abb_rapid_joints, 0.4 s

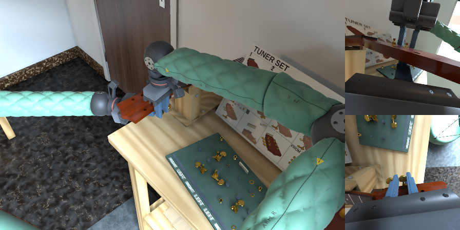R joints 114 20 -105 101 -68 80 -3, 709 76 993, -1 0 -100, -98 19 1, 21. L joints 81 60 -93 113 20 39 -119, 710 118 969, 5 -98 18, -100 -6 0, 0. Torso joints 517. Base. Camera 73 -295 1719, 62 33 -71, 46 -89 -1
T_ROB_R: MoveAbsJ [114.5,20.4,-104.9,101.1,-68.4,80.3,-3.0], vmax, fine, tool0;
T_ROB_R: g_MoveTo 21.1;
T_ROB_L: MoveAbsJ [80.7,60.1,-93.5,112.5,20.4,38.6,-119.2], vmax, fine, tool0;
T_ROB_L: g_MoveTo 0.0;
Set_torso [517.4];
Set_base [0.0,0.0,0.0];

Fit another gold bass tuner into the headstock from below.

T_ROB_R: MoveAbsJ [114.7,20.5,-104.8,101.1,-68.2,80.5,-2.9], vmax, fine, tool0;
T_ROB_R: g_MoveTo 0.2;
T_ROB_L: MoveAbsJ [81.0,60.1,-93.2,112.6,20.4,38.5,-118.7], vmax, fine, tool0;
